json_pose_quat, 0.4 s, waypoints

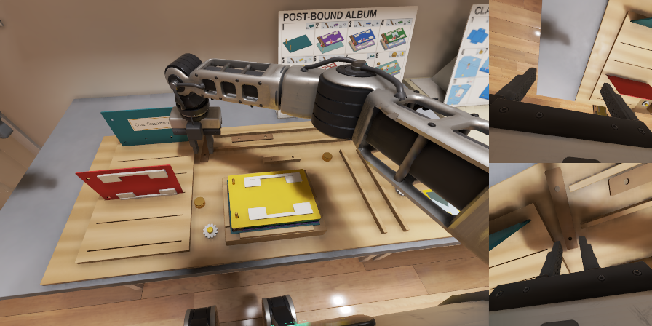R 504 54 45, 0 0 -100, -13 -99 0, 29. L 434 435 215, 0 0 -100, -1 -100 0, 110. Base. Head -7 52. Camera 115 -9 464, 61 -8 -79, -12 -99 0
{"right": {"position": [0.504, 0.054, 0.045], "rotation": [0.000, 0.998, -0.065, -0.001], "gripper": 0.029}, "left": {"position": [0.434, 0.435, 0.215], "rotation": [0.001, 1.000, -0.007, -0.002], "gripper": 0.110}, "base": [0.000, 0.000, 0.000], "head": [-0.123, 0.905]}

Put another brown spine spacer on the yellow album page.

{"right": {"position": [0.504, 0.054, 0.025], "rotation": [0.000, 0.998, -0.065, 0.001]}}
